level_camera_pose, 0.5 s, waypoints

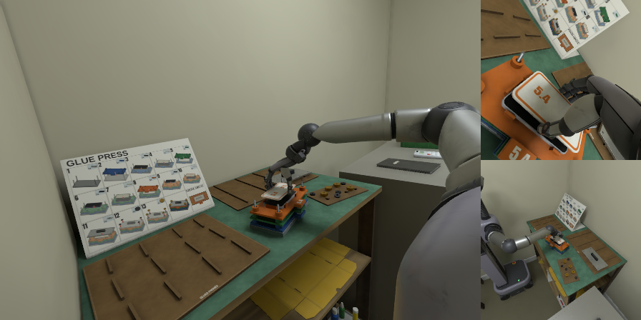R 99 272 660, -5 100 -7, -83 0 56, 61, tips 13 3 105, 17 77 106, 3 77 105, -11 77 102. Base. Camera 366, -2 24 97, 100 10 0
R525568415495600493417500556061t500500500i500500500m500500500r500500500 B500500500

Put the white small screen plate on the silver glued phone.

R525571414495600493416500555046t499510500i500496500m500497500r501498500
